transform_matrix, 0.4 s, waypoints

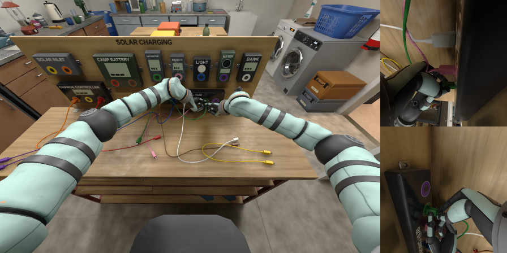R 630 -84 89, 71 69 -13, -1 -18 -98, 0, tips 10 32 104, 14 46 106, 5 37 53. L 648 -74 92, 55 -81 -19, 47 12 87, 0, tips 10 -34 103, 15 -53 105, 6 -38 53. Base. Head 0 42. Camera 138 -1 504, 65 0 -76, 0 -100 0
right matrix: 0.706 -0.008 0.708 0.630 -0.698 -0.177 0.694 -0.084 0.120 -0.984 -0.131 0.089; gripper: 0.000; thumb: 0.010 0.032 0.104; index: 0.014 0.046 0.106; middle: 0.005 0.037 0.053
left matrix: 0.687 0.470 0.555 0.648 0.574 0.119 -0.810 -0.074 -0.446 0.875 -0.188 0.092; gripper: 0.000; thumb: 0.010 -0.034 0.103; index: 0.015 -0.053 0.105; middle: 0.006 -0.038 0.053
base: 0.000 0.000 0.000
head: 0.001 0.741

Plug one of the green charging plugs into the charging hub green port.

right matrix: 0.704 -0.002 0.710 0.628 -0.700 -0.177 0.692 -0.098 0.124 -0.984 -0.126 0.094; gripper: 0.013; thumb: 0.013 0.021 0.105; index: 0.013 0.058 0.105; middle: 0.005 0.036 0.062
left matrix: 0.688 0.472 0.551 0.640 0.570 0.118 -0.813 -0.060 -0.448 0.874 -0.188 0.097; gripper: 0.003; thumb: 0.010 -0.030 0.103; index: 0.015 -0.057 0.106; middle: 0.006 -0.038 0.052
